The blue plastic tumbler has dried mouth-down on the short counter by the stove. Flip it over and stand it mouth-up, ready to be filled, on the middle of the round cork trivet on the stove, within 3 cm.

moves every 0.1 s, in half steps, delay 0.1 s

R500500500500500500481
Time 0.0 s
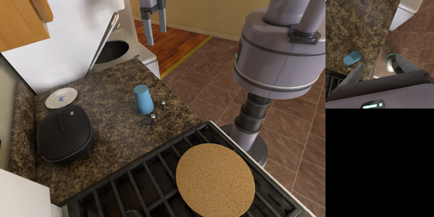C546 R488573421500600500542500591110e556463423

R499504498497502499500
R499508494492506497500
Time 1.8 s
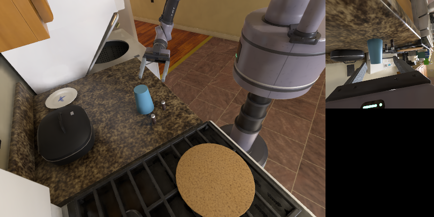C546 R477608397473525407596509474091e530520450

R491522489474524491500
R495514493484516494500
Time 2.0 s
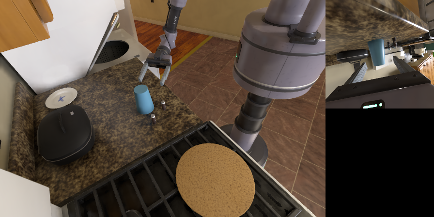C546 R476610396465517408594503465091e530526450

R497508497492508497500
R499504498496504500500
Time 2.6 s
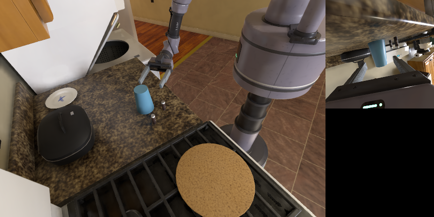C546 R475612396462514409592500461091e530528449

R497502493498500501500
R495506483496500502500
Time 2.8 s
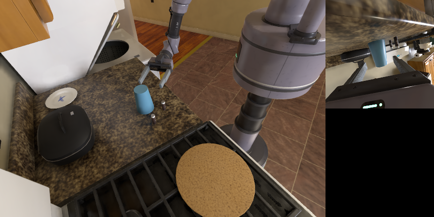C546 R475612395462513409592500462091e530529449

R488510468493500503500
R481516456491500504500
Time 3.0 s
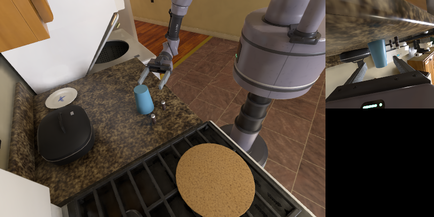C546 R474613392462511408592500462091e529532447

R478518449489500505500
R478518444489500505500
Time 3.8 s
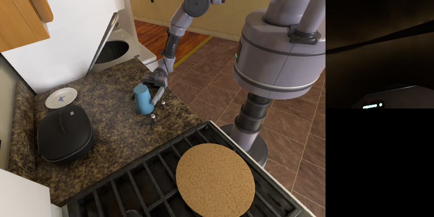C546 R467617375462500408592500462091e529546434

hold
R500500500500500500474
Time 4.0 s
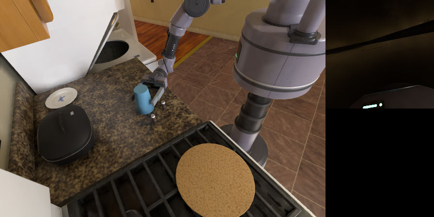C546 R467617375462500408592500462091e529546434

hold
hold
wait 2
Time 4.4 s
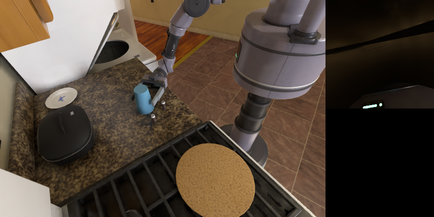C546 R467617375462500408592500462073e529546434

hold
hold
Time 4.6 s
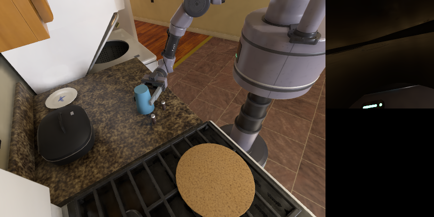C546 R467617375462500408592500462069e529546434

hold
R500494500
R500484500502500499500
R500472500504500498500
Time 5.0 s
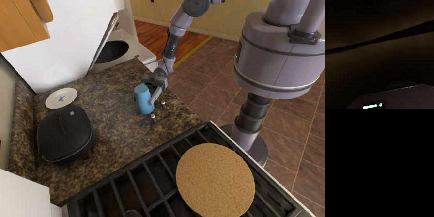C546 R467616375462500408592500462069e528544434

R500462500506500498500
R503452497506500498500
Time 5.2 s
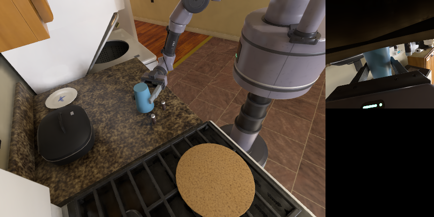C546 R467613375461502408592500461069e527538434

R506446489504498494500
R515444478503498486500
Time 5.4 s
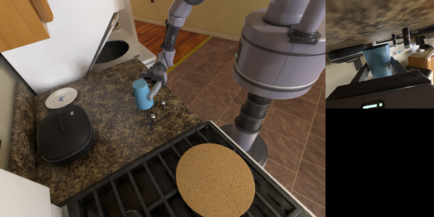C546 R467607375461505408592500461069e527529433

R521442469499500477500
R529446457495502463500
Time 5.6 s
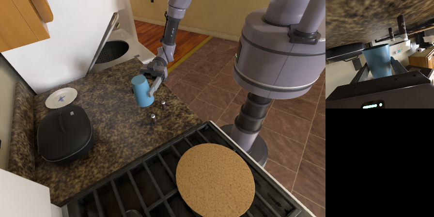C546 R469601372461508408592494460069e527520431

R533454446490504452500
R539464439485506439500
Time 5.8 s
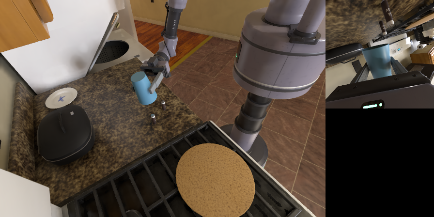C546 R473595367461512409589478459069e528511427

R545472433481508430500
R549484427476512423500
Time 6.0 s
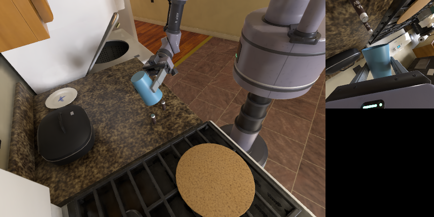C546 R477592360462516409579455459069e529504421

R553496421473514418500
R555502415472516414500
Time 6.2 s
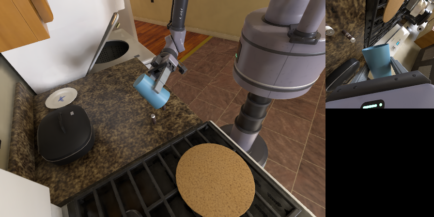C546 R483591352462518409559430461069e531501414

R557502414470518411500
R560504413468520411500
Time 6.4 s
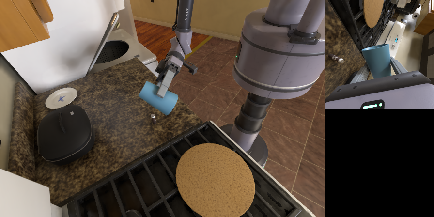C546 R489591342463521410530411467069e533499406

R560508411466520412500
R558514412465520413500
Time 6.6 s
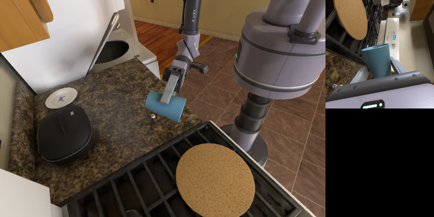C546 R495591332463522410496403478069e536498397

R559518414465520413500
R557520416465520415500
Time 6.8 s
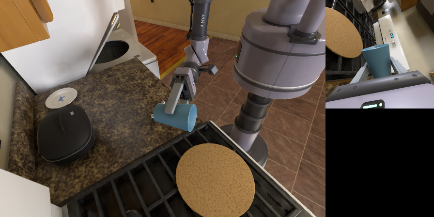C546 R502593323463522410462408492069e539500388

R555520420466520417500
R553522425470520419500
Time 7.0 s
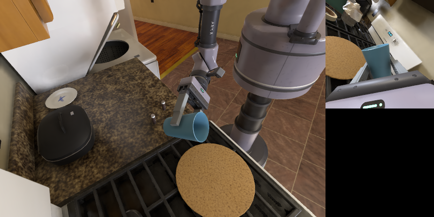C546 R508596313464522410435425508069e543502379

R548522429471518423500
R543522438472516431500
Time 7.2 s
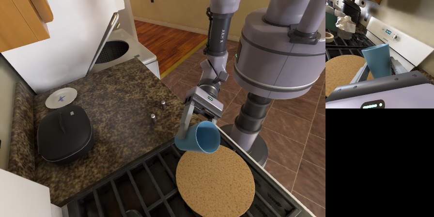C546 R513598305464523410417449521069e548504372

R537520445476514440500
R532516453482512453500
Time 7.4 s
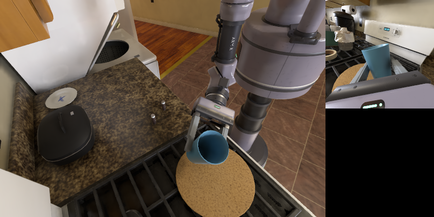C546 R518600298464522410408474530069e552507367

R527510462487508464500
R517504473490504478500
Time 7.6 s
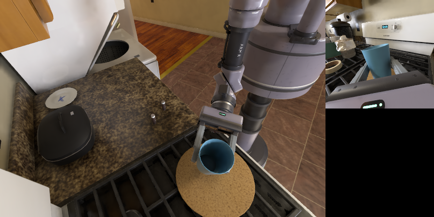C546 R521602293464523410407491535069e555508363

R511502484495502489500
R506502493
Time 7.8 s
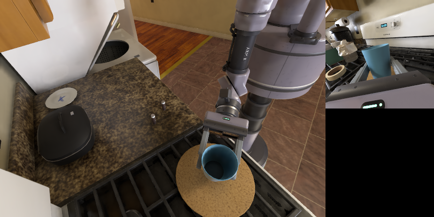C546 R523602291464522409407499537069e556508362

hold
R500500500500500500500
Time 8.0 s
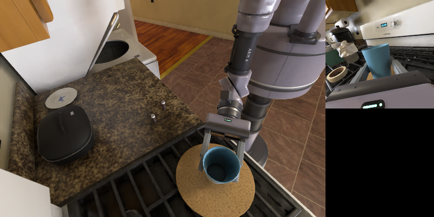C546 R523602290464523409407500537069e556509362

hold
R499502503
R500512504
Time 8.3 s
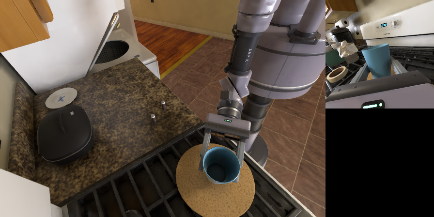C546 R523603290464523409407500537069e556509362

R498522505
R496526506
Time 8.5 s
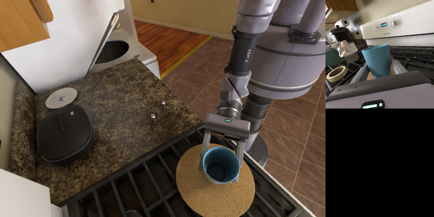C546 R523604291464523409407500537069e556511362

R498528505
R499522503
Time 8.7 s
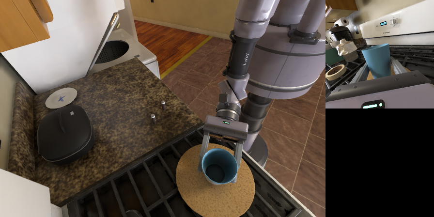C546 R523607291464522409407500537069e555514362

R501514502
R503510507
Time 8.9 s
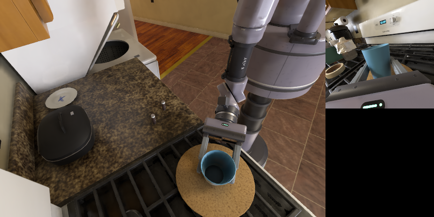C546 R523609292464522409407500537069e555515361

R506510513
R507508517
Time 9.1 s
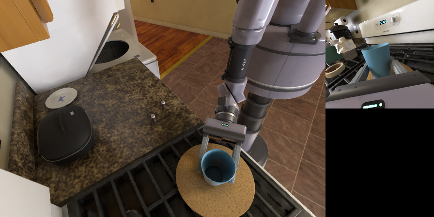C546 R523610293464522409407500537069e554516362

R508506518
hold
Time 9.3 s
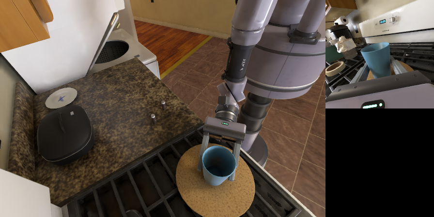C546 R524611295464522409407500537068e554516362

R502500504500500500506
hold
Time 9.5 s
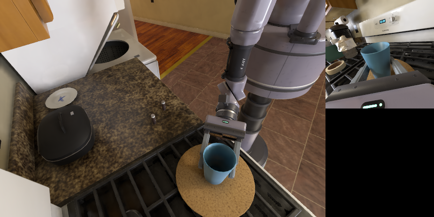C546 R524611296464522409407500537068e554516362

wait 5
R500500500500500500536
hold
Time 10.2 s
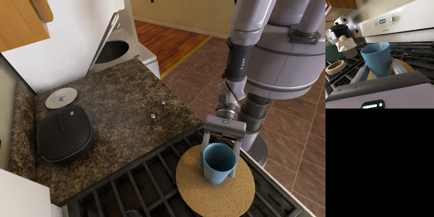C546 R524611296464522409407500537068e554516362

hold
hold
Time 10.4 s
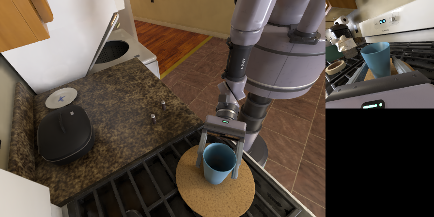C546 R524611296464522409407500537103e554516362

hold
hold
R502494504502500499500
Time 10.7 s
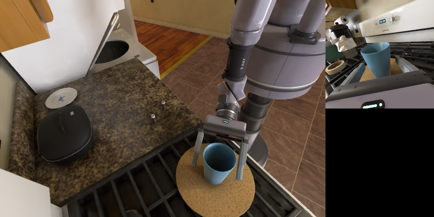C546 R524611296464522409407500537104e554516362

R505486511504500498500
R510472522506498498500
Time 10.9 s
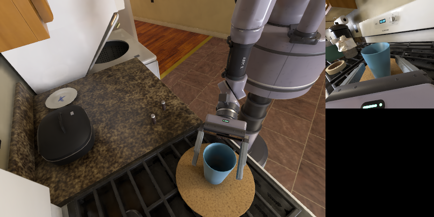C546 R525609297464524410407500537104e554514363

R512458534509498496500
R516448541513498494500
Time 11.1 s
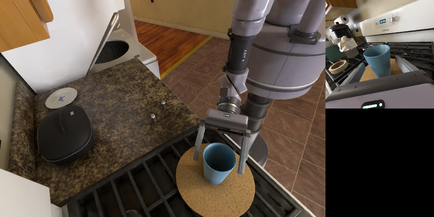C546 R526605301465527410407500536104e553507365

R520440546515496494500
R520440546515496495500
